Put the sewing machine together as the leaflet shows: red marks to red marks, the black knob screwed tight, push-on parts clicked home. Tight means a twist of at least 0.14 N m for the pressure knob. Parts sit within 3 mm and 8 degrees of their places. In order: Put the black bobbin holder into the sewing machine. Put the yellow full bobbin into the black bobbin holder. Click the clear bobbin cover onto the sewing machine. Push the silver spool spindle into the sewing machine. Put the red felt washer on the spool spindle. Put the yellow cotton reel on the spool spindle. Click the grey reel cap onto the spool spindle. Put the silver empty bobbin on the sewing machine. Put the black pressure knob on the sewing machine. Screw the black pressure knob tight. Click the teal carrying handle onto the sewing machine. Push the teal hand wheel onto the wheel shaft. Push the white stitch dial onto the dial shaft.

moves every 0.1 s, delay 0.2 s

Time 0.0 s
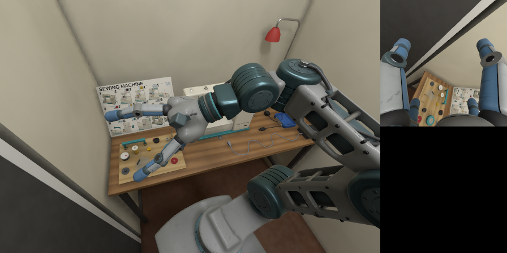C548 R472575310413550494491497600161t500407658i593500658m500593658r407500658e573554270 E474547

hold
R500497500
R500490500e500491500
R500482500e500482500
R500477500e500477500
R500478500e500477500
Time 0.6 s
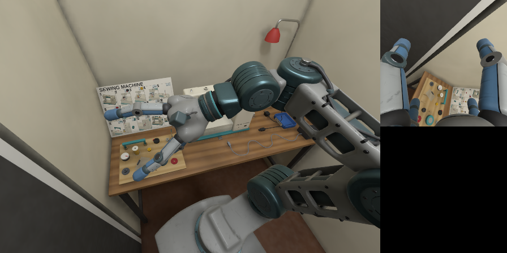C548 R472574310413550494491497600161t500407658i593500658m500593658r407500658e573556270 E474547

R500481500e501478499
R500489500e501486498
Re500496500
hold
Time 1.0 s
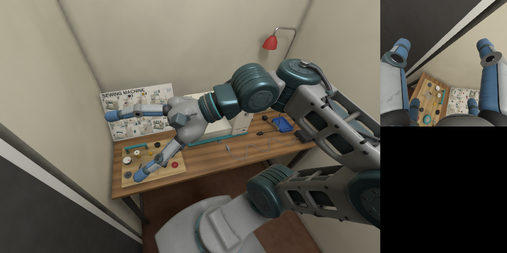C547 R472575310413550494491497600161t500407658i593500658m500593658r407500658e573555270 E474547

hold
hold
R499500502t500501500i499500500m500499500r501500500
R495503514498502497500t500512500i488500500m500488500r512500500
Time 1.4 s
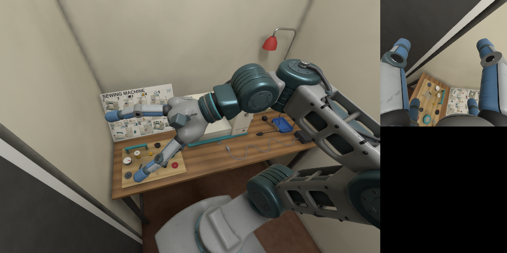C548 R472575310413550494491497600161t500407658i593500658m500593658r407500658e573555270 E474547

R489507528495505493500
R481511543492508490500t500511499i489500499m500489499r511500499
R476514553490510489500t500511499i490500499m500490499r510500499
R473518556490512488500t500512500i489500500m500489500r511500500
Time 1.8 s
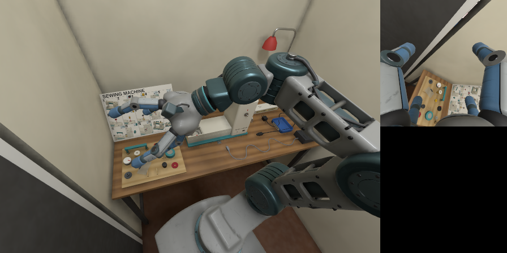C547 R469577318417555495496503600145t500418658i583500658m500582658r418500658e570553275 E474547

R473522556490513488500t500513500i488500500m500488500r512500500
R473525554490514489500t500513500i488500500m500488500r512500500
R473528554490514489500t500512500i488500500m500488500r512500500
R474531552491514488500t500512500i488500500m500488500r512500500
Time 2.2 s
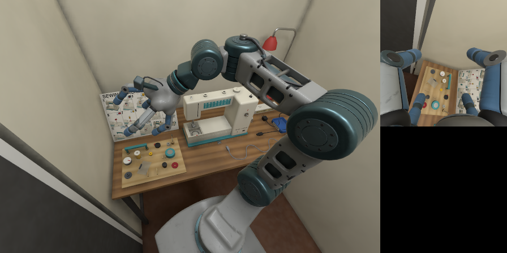C548 R457587344428570499517519597113t500436657i568500658m500568658r432500658e554548302 E474547

R475534551491515488500t500512500i488500500m500488500r512500500
R476538548491516488500t500512500i488500500m500488500r512500500
R478541547492517487500t500512500i488500500m500488500r512500500e460512540
R480544544492517487500t500505500i488500500m500488500r512500500
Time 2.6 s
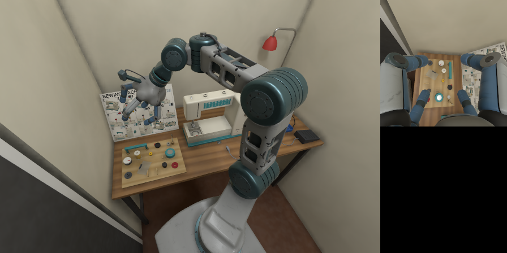C548 R448600363440580501537527589087t500449657i555500658m500555658r445500658e541549316 E474547

R483547541493517487500t500505500i495500500m500495500r505500500
R485551538494517486500i495500500m500494500r505500500
R488555534494517486500t500503499i496500499m500496499r504500499
R492558529495517487500t500507498i489500497m500489497r511500497
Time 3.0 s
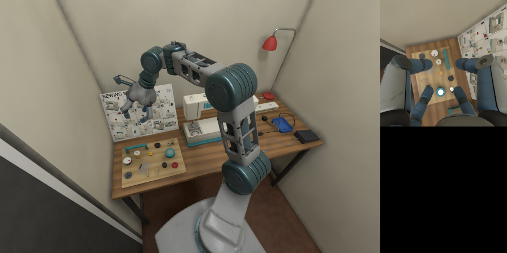C548 R440620381457590502562528573067t500458657i544500658m500544658r456500658e524555333 E474547

R495560525496516487500t500500501i498500500m500499500r502500500
R498562521497515488500t500498501e468527520
R500564517498514488500
R503565513498513489500
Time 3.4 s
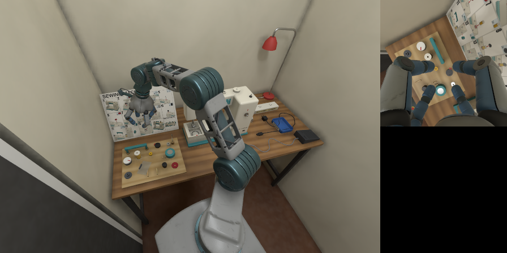C548 R438648394479598501584518552059t500461657i539500657m500539657r461500657e504567347 E474547

R503564510499512490500
R505563508499510491500
R506558506500509493500
R505545504500507495500e485525509
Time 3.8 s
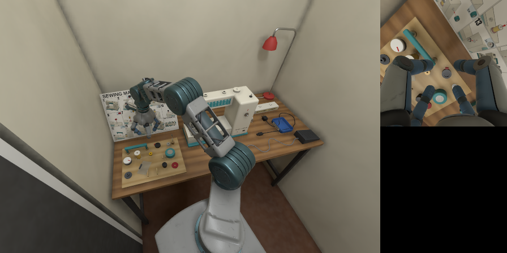C548 R439672398492600500592507538062t500460657i540500657m500540657r460500657e494576353 E474547

R503530502500505496500e490519505
R502515501e495509502
Re499503500
hold
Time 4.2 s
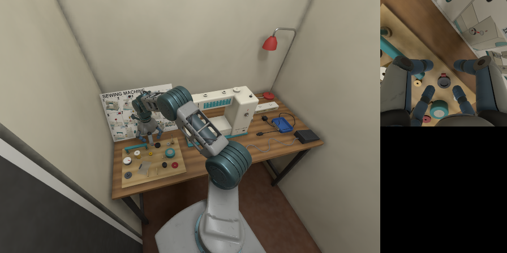C548 R441690400500600499596500529062t500460657i540500657m500540657r460500657e486588357 E474547

R500500500
R500501500
R500507499500496500500
R501513498500493500500
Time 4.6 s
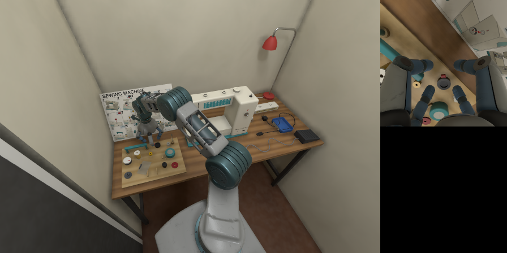C548 R441690400500600500596500529062t500460657i540500657m500540657r460500657e486588357 E474547

R501515498
R500513499501498500500
R500511499
R500510500
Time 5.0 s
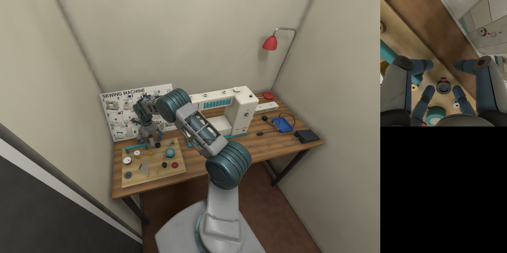C548 R441695399500600500594500535062t500460657i540500657m500540657r460500657e486590358 E474547

R500506500
R501503500
hold
hold
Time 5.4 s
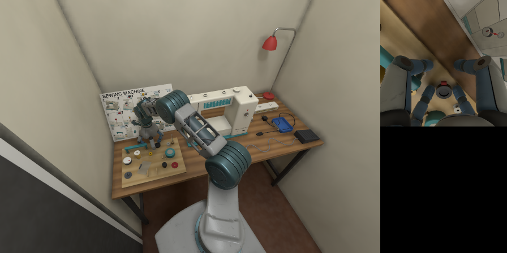C547 R441697399500600500593500536062t500460657i540500657m500540657r460500657e484591358 E474547

R500501501r499500500
R499499501
R499498501
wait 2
Rt500505500i495500500m500495500r506500500
